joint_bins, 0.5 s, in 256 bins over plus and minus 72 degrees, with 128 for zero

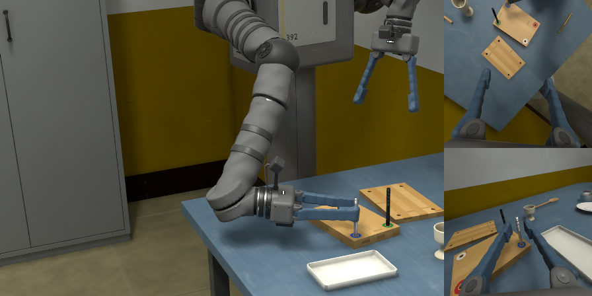R joints 82 0 139 67 9 -136 87, 659 -243 79, 53 84 -9, 85 -53 1, 28. L joints 142 1 -145 110 161 -31 172, 473 -19 221, 12 -25 -96, -90 -44 1, 124. Camera 1774 -1021 694, -86 38 -33, 42 90 -6

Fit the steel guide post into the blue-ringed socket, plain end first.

140 128 120 147 119 121 131 109 128 128 128 128 128 128 128 255
